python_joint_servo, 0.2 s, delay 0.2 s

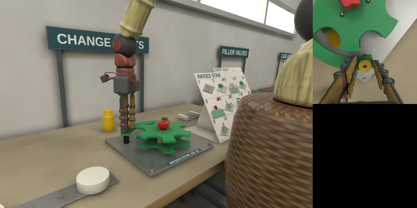R joints 2 19 41 92 0 28 166, 555 -20 904, 0 0 -100, -21 98 0, 38. Torso joints 310. Base. Camera 182 525 1140, 41 -88 -23, -90 -43 2
arm.servo_j([0.040, 0.337, 0.709, 1.601, 0.002, 0.492, 2.892])
arm.gripper.move(0.038)
torso.move(0.310)
base.move(0.000, 0.000, 0.000)

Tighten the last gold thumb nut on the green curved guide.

arm.servo_j([0.039, 0.316, 0.704, 1.615, -0.002, 0.498, 2.570])
